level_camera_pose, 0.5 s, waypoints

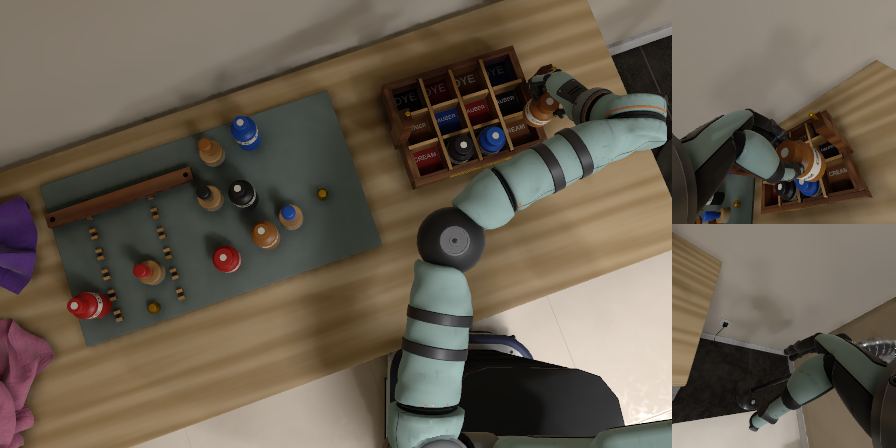R 763 926 94, 0 100 0, 31 0 95, 81, tips 13 -10 103, 18 89 104, 3 90 105. L 349 979 320, 1 100 1, 61 1 -79, 28, tips 13 -19 105, 18 -59 105, 4 -60 105. Base. Camera 1978, 0 99 12, 100 0 0
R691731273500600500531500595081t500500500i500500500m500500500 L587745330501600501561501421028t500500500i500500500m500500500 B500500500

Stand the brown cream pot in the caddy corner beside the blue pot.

L587763330501600501561501421013t501493499i499504499m500503499
